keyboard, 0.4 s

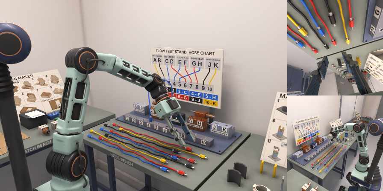R 155 470 914, 44 76 -48, 73 0 68, 47. Base. Camera 572, -1 29 96, 100 4 0

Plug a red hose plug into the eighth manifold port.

> d5 f27 s7 k4 q3 l4
